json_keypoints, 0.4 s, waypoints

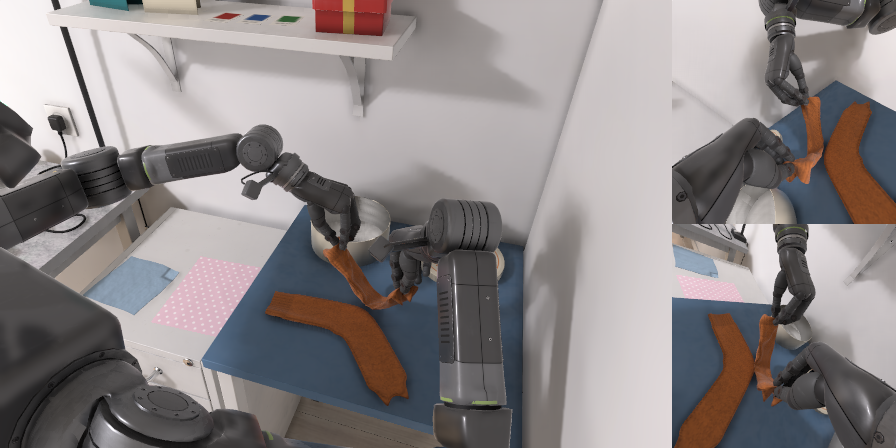R 509 -265 139, 2 2 -100, 66 75 3, 0, tips 14 40 125, 22 51 126, 4 51 126, -13 47 121, -27 49 110. L 552 -121 137, 6 -24 -97, -27 93 -25, 0, tips 15 -38 125, 22 -51 126, 4 -50 125, -13 -47 122, -27 -49 109. Base. Camera -32 -460 681, 69 41 -60, 52 -86 0
{"right": {"points": [505.9, -267.1, 259.4, 502.0, -272.0, 139.2, 515.2, -257.1, 139.8], "thumb": [14.3, 39.6, 125.1], "index": [22.0, 50.5, 125.8], "middle": [4.2, 51.0, 125.6], "ring": [-12.9, 47.4, 121.5], "little": [-27.2, 48.8, 109.6]}, "left": {"points": [544.3, -92.0, 253.7, 549.1, -111.6, 135.0, 554.5, -130.2, 140.0], "thumb": [15.0, -38.3, 124.6], "index": [22.1, -50.9, 125.7], "middle": [3.8, -49.6, 125.2], "ring": [-12.8, -46.9, 121.7], "little": [-27.3, -49.0, 109.5]}, "base": [0.0, 0.0, 0.000]}

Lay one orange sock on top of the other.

{"right": {"points": [472.2, -242.7, 240.6, 468.3, -248.0, 120.4, 481.1, -232.2, 121.0], "thumb": [16.3, 56.9, 119.2], "index": [20.4, 41.0, 122.5], "middle": [4.1, 46.4, 122.8], "ring": [-12.9, 48.3, 121.4], "little": [-27.8, 49.6, 109.5]}, "left": {"points": [504.6, -83.0, 235.6, 509.9, -99.9, 116.5, 515.6, -118.5, 121.1], "thumb": [16.8, -55.3, 118.4], "index": [20.4, -41.0, 121.6], "middle": [4.3, -45.4, 123.3], "ring": [-12.8, -47.1, 121.7], "little": [-27.4, -49.2, 109.5]}}
